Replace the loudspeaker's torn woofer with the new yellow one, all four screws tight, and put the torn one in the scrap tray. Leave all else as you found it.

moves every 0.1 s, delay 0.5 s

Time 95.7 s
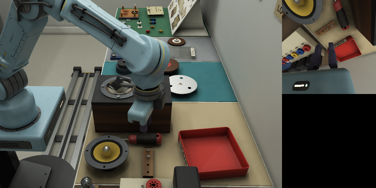C537 R504625391500600500539500592020e436557429

R477500529500542500500
R477500529501542500500
R477501528501542500500
R477500527500541500500
R477500527500541500500
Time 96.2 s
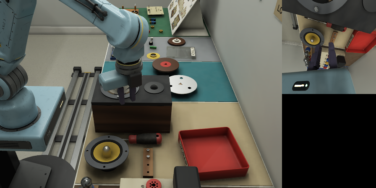C537 R492620407501600500593499537020e424547443

R478501527501540500500
R478503527501539500500
R482506522500531500500
R490511512500518500500
R497512504
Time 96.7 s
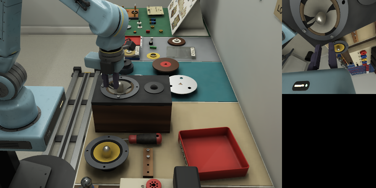C537 R479620422501600499592499461020e411540452

R499506500501502501500
R500501500
R500500500500500500500
hold
R500500500
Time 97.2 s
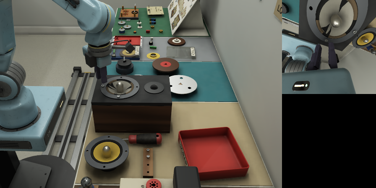C537 R471624432500600499559499420020e400538455

hold
hold
hold
R500505500
R500510500
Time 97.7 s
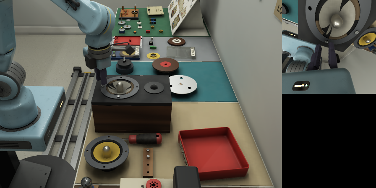C537 R471624433500600499559500419020e401538455

R500510501501500500500
R499507502
hold
hold
R500501500500500500486
hold
